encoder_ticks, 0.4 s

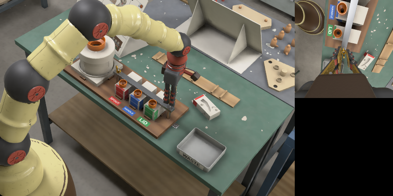R joints 4 25 23 83 0 48 -117, 662 -45 117, 0 0 -100, 92 39 0, 14. Torso joints 255. Camera -153 -745 1316, 46 47 -75, 76 -65 6
2094,2329,2315,2993,2045,2598,715,14,255

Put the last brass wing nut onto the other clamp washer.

2092,2330,2317,2993,2043,2591,720,8,255
